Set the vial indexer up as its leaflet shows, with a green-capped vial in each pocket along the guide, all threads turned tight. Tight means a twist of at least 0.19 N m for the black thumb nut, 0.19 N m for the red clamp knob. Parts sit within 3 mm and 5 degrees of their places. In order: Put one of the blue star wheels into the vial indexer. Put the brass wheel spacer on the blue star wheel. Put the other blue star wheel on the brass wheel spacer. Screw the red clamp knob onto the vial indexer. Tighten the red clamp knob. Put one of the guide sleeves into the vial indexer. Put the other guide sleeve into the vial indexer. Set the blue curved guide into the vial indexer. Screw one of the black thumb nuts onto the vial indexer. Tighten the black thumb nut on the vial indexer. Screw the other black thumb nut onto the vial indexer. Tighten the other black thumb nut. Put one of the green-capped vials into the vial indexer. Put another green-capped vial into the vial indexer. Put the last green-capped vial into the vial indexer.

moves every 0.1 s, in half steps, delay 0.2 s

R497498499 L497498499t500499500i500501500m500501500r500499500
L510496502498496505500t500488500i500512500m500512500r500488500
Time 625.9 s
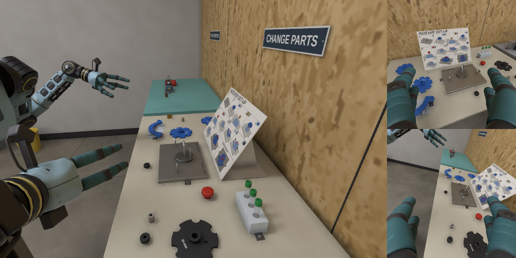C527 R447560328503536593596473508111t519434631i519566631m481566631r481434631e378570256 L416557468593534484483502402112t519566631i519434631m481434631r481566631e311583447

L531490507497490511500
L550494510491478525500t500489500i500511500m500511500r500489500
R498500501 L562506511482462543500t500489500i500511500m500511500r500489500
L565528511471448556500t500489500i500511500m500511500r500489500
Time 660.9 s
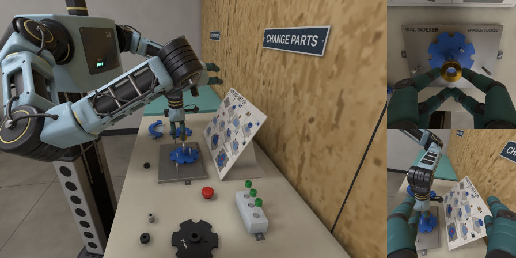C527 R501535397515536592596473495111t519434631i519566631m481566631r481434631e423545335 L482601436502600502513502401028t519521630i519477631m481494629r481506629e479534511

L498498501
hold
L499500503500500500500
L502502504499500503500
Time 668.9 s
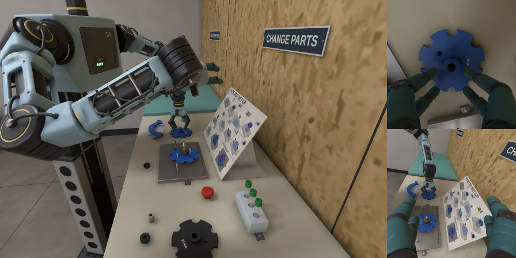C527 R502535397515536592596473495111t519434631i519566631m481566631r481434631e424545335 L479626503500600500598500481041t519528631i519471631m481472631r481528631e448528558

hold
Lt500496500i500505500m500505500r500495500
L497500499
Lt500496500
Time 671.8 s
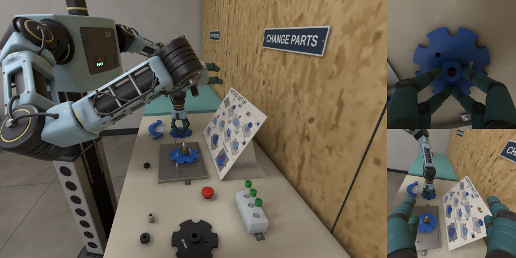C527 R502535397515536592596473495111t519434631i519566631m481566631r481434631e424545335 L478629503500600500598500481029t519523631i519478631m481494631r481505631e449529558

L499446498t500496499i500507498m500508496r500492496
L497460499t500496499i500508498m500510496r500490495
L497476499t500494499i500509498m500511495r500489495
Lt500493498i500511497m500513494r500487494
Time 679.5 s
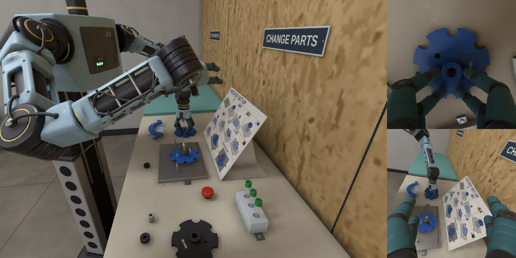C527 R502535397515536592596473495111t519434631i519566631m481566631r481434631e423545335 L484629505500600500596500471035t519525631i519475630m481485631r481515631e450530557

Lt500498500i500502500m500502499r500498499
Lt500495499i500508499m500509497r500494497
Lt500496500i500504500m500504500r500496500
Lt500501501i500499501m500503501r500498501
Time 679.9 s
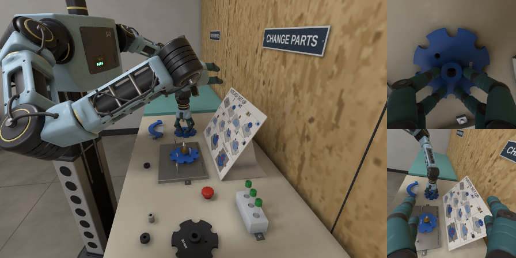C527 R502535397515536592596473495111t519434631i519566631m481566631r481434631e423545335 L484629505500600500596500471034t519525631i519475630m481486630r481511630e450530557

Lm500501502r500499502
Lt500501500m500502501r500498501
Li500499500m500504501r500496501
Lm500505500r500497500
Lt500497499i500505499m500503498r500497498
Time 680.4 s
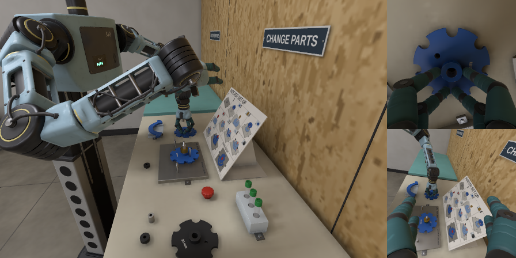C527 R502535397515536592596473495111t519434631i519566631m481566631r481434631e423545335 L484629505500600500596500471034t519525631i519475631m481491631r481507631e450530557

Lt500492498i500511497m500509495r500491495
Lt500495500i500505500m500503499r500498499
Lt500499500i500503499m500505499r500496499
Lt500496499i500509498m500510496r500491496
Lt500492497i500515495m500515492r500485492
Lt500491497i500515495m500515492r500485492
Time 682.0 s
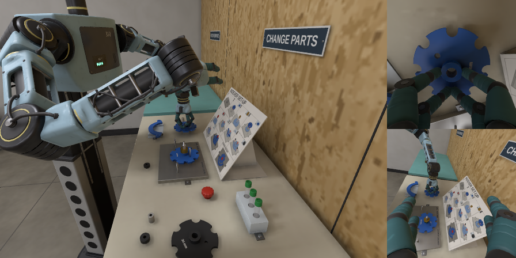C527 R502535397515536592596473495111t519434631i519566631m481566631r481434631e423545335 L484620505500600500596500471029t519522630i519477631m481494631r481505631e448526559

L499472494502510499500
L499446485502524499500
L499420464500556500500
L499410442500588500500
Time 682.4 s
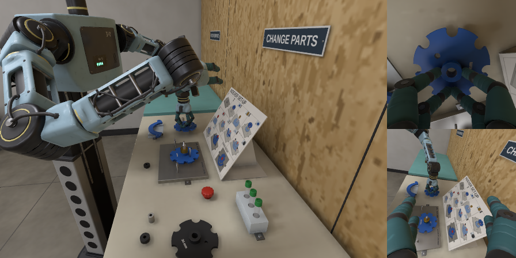C527 R502535398515536592596473495111t519434631i519566631m481566631r481434631e423545335 L485618504500600500595500469029t519522630i519477631m481494631r481505631e448525560

L499414424500616500500
L500424410501632502500e553500468
L501438402503640501500
L500448396503644501500
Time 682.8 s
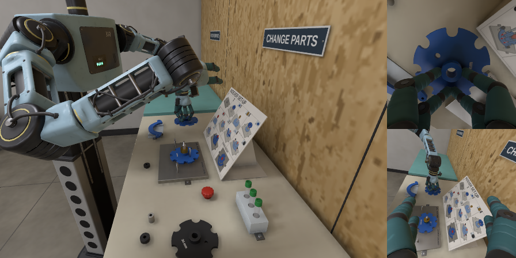C527 R501535397515536592596473495111t519434631i519566631m481566631r481434631e423545335 L485604494500600500566500425029t519522630i519477631m481494631r481505631e452523558

L501458394500644500500
L500466392500644500500
L501472389500644500500
L502478386500644500500
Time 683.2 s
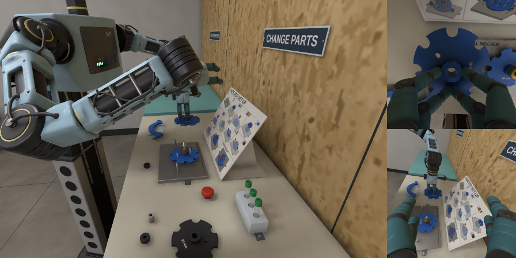C527 R502535397515536592596473495111t519434631i519566631m481566631r481434631e423545335 L485597478500600501496501400029t519522630i519477631m481494631r481505631e463525549

L502484386500644500500e569500403
L501490385500644500500
L501500382499638498500
L500510383499626498500
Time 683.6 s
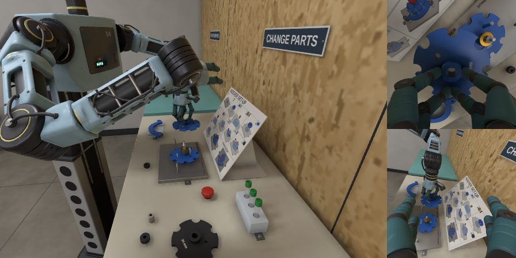C527 R502535397515536592596473495111t519434631i519566631m481566631r481434631e423545335 L486595461500600501428501431029t519522630i519477631m481494631r481505631e474526534

L499528403499596498500
L499538428499562498500
L499534460
L498520483497514499500
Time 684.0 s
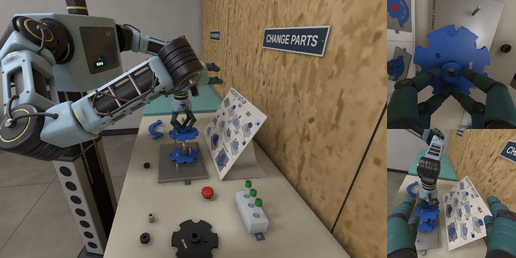C527 R502535397515536592596473495111t519434631i519566631m481566631r481434631e423545335 L486598445501600501402501481029t519522630i519477631m481494631r481505631e480528519

L498508496
hold
hold
hold
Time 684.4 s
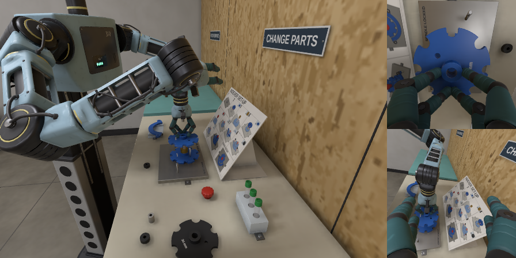C527 R502535397515536592596473495111t519434631i519566631m481566631r481434631e423545335 L486601442501600501401501487029t519522630i519477631m481494631r481505631e480529516

L502502504
L503506505498498501500
L503508505
L501510506
L500512504
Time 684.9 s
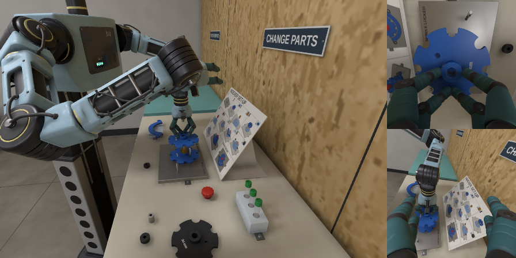C527 R502535397515536592596473495111t519434631i519566631m481566631r481434631e423545335 L487601442501600500401501487029t519522630i519477631m481494631r481505631e480529517

L499516503
L498522501
L498530501
L498536501
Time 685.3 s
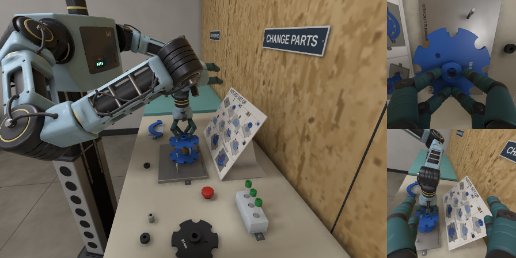C527 R502535397515536592596473495111t519434631i519566631m481566631r481434631e423545335 L487604443501600500401501486029t519522630i519477631m481494631r481505631e479530517

L498538501
L496532502
L499524503
hold
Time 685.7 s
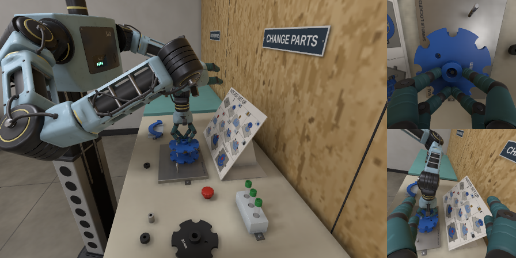C527 R501535397515536592596473495111t519434631i519566631m481566631r481434631e423545335 L487609443501600500401501486029t519523630i519478631m481494631r481505631e478533516

L498506501
hold
hold
hold
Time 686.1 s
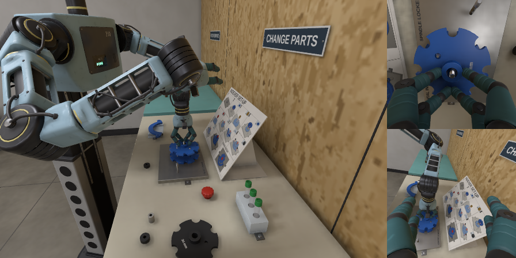C527 R501535397515536592596473495111t519434631i519566631m481566631r481434631e423545335 L487612443501600500401501487029t519523630i519478631m481494631r481505631e478533515

Lt500493499i500511497m500512495r500488495
Lt500498499i500504499m500504498r500496498
Lt500501500i500499500m500499500r500501500
Lt500503500i500497500m500497500r500503500
Lt500505500i500495500m500495500r500505500
Lt500510500i500490500m500480500r500520500
Lt500507500i500494500r500520500
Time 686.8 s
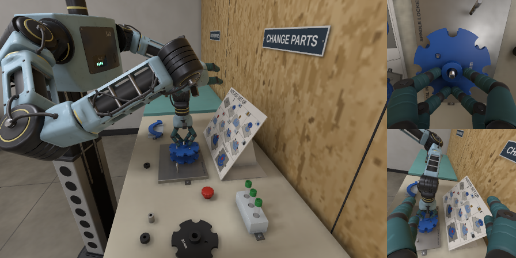C527 R502535397515536592596473495111t519434631i519566631m481566631r481434631e423545335 L487612443501600500401501486035t519526630i519475631m481491631r481508631e478533515

Lt500501500i500499500
Lt500495500i500503500m500493499r500509499
hold
Lr500501500
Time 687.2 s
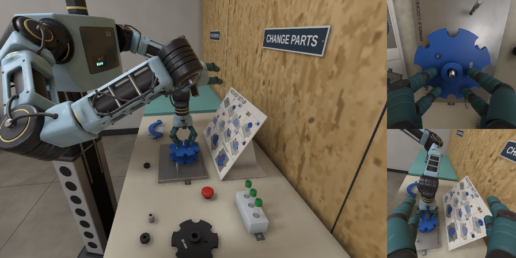C527 R502535397515536592596473495111t519434631i519566631m481566631r481434631e423545335 L487612443501600500401501486046t519532631i519470631m481474632r481526631e478533515

hold
hold
R501524497495498496500t500512500i500488500m500488500r500512500 L499476503
R503552492490494489500 L500452504
R507588487473486474500t500511500i500489500m500489500r500511500 L509426513499496498500
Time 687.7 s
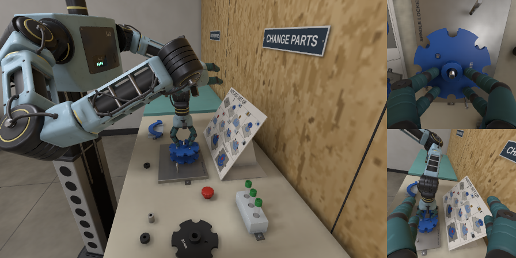C527 R502536397515536592596472495111t519436631i519564631m481564631r481436631e423545335 L487611443501600500401501486039t519527631i519472631m481473631r481528631e478533515

R509610482454474456500t500510499i500490499m500490499r500510499 L520412526499486494500
R512624480438462442500t500511500i500490500m500490500r500510500 L544416549495464482500
R512626480430450435500t500511500i500489500m500489500r500511500 L563426573489442470500
R512626480425440435500t500512500i500489500m500489500r500511500 L579442590482424462500
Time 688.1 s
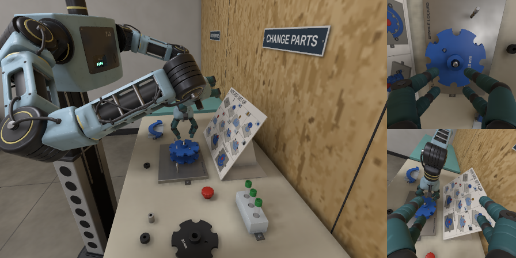C527 R503551394513550586589456512082t519452631i519550631m481550631r481450631e423546336 L490599445504600499402504480039t519527631i519472631m481473631r481528631e479528521

R513624482422432437500t500512500i500489500m500489500r500511500 L585450598475414457500
R512624480423426443500t500511500i500489500m500489500r500511500 L586454600470410455500
R512624480424420449500t500505500i500489500m500489500r500511500 L588454599463410456500
R514626479425416456500t500505500i500495500m500495500r500505500 L587454597457412457500
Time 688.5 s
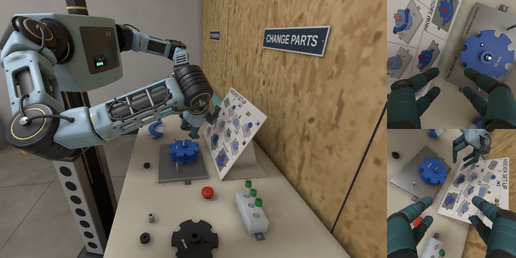C527 R506571391509576565559443558056t519466631i519538631m481538631r481462631e427546337 L503591459527596494421518441039t519527631i519472631m481473631r481528631e473524536

R512626480427412464500i500495500m500495500r500505500 L587452597453416457500
R512626480429408472500t500504499i500496499m500496499r500504499 L584450596449422459500
R512626480431406480500t500509498i500487497m500487497r500513497 L582450592451432462500
R512630480434410487500t500503499i500495499m500495499r500505499 L569456581463452472500
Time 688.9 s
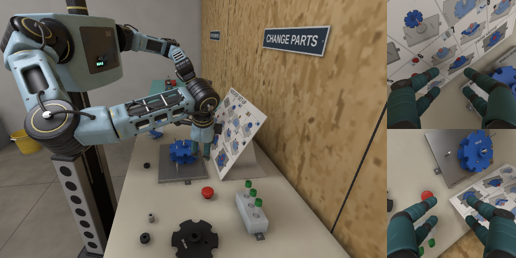C527 R508591387504593535513464592044t519470631i519531631m481531631r481469631e433545341 L517584474551586490460513409039t519527631i519472631m481473631r481528631e463522549

R510632481443418494500t500499500i500501500m500501500r500499500 L556464563477470483500
R508618485458440497500t500496501 L535476541488484490500
R505594488474464498500i500504501m500504501r500496501
R501560493486482498500
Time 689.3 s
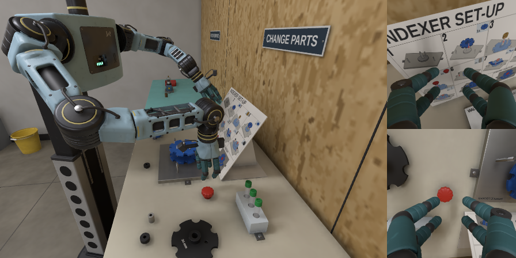C527 R510612384500600506469494595038t519472630i519527630m481527631r481473630e440546350 L528578485563577489482501402039t519527631i519472631m481473631r481528631e456520556

hold
hold
hold
hold
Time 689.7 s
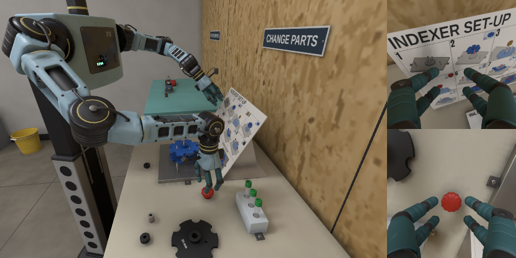C527 R510619383500600500462500592041t519471631i519529631m481529631r481471631e441548353 L528577486564576489483500401039t519527631i519472631m481473631r481528631e455520556

R498500501
hold
hold
L496498497
R496498500
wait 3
R499520498
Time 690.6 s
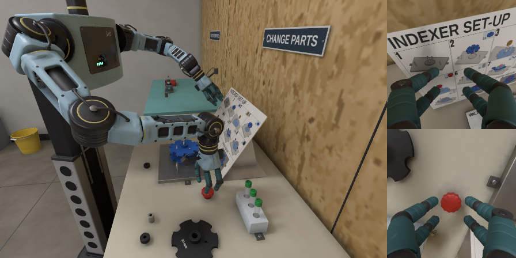C527 R510619383500600500462500592041t519471631i519529631m481529631r481471631e441548353 L528577485564576489483500401039t519527631i519472631m481473631r481528631e456520556

R499540498
R499550498
R499544498
R497530499
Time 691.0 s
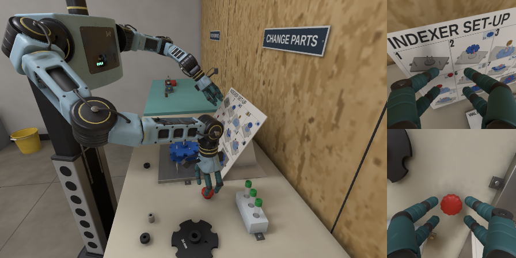C527 R510624383500600500462500592041t519471631i519529631m481529631r481471631e441549355 L528577485564576489483500401039t519527631i519472631m481473631r481528631e456520556

hold
hold
R497500499502502499500t500505500i500495500m500495500r500505500
hold
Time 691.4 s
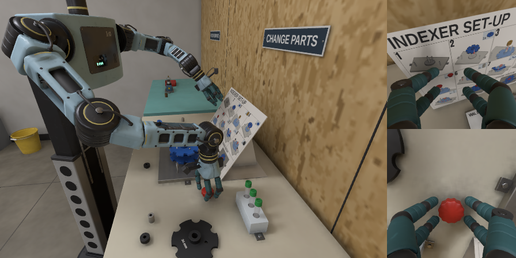C527 R510628383500600500462500592041t519471631i519529631m481529631r481471631e442550356 L528577485564576489483500401039t519527631i519472631m481473631r481528631e456520556

Ri500495500m500495500r500505500
R497498499500500500500t500505500i500495500m500495500r500505500
Rt500505500i500495500m500495500r500505500
Ri500495500m500495500r500505500
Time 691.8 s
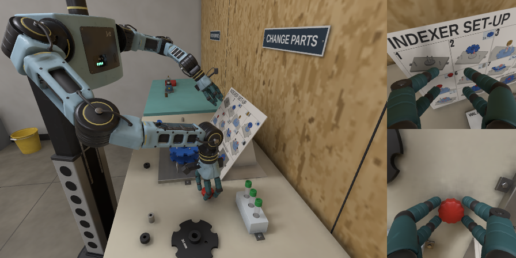C527 R510628383500600500463500593032t519476631i519525631m481525631r481475631e441550356 L528577485564576489483500401039t519527631i519472631m481473631r481528631e456520556

Rt500505500i500495500m500495500r500505500
Rt500499500i500495500m500500499r500501500
Rt500502499i500496499m500496499r500504499
Rt500506498i500490497m500489497r500511497
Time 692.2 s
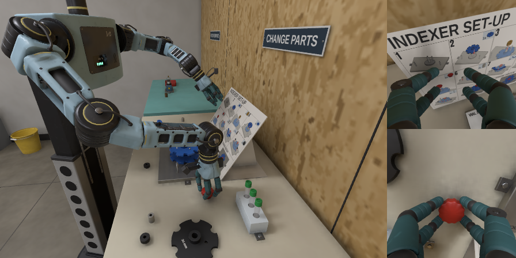C527 R510627383500600500462500593024t519480631i519520631m481522631r481479631e442550356 L528577485564576489483500401039t519527631i519472631m481473631r481528631e456520556

R499500498t500510497i500487495m500485495r500515495
Rt500508498i500490496m500489496r500512496
R497496499i500490496
R497480499m500489497
R497462499r500512496
